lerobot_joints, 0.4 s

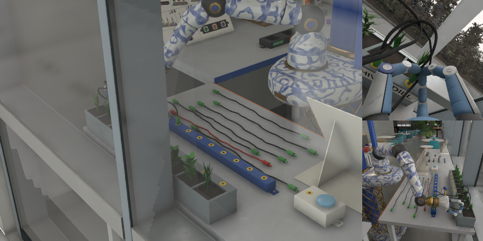R joints 39 72 -4 74 127 62 -68, 721 -335 130, 99 8 -13, 10 -99 12, 2, tips 0 -14 132, 1 2 134, -10 5 132. Torso joints 576. Base. Camera 1569 1372 1013, -50 -73 -47, -81 58 -5
{"j1.pos": 38.6, "j2.pos": 71.8, "j3.pos": -3.6, "j4.pos": 73.6, "j5.pos": 127.2, "j6.pos": 61.8, "j7.pos": -67.7, "grip.pos": 2, "thumb_x.pos": 0.0, "thumb_y.pos": -13.6, "thumb_z.pos": 132.5, "index_x.pos": 0.9, "index_y.pos": 2.2, "index_z.pos": 133.8, "middle_x.pos": -10.1, "middle_y.pos": 5.4, "middle_z.pos": 132.2, "t1.pos": 576.3, "forward.pos": 0.0, "left.pos": 0.0, "turn_left.pos": 0.0}

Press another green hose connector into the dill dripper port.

{"j1.pos": 38.6, "j2.pos": 73.9, "j3.pos": -3.4, "j4.pos": 70.8, "j5.pos": 127.2, "j6.pos": 61.0, "j7.pos": -66.9, "grip.pos": 0, "thumb_x.pos": 0.0, "thumb_y.pos": -8.7, "thumb_z.pos": 129.4, "index_x.pos": -7.1, "index_y.pos": -4.3, "index_z.pos": 126.3, "middle_x.pos": -4.0, "middle_y.pos": 2.4, "middle_z.pos": 128.2, "t1.pos": 576.3, "forward.pos": -0.1, "left.pos": 0.0, "turn_left.pos": 0.0}
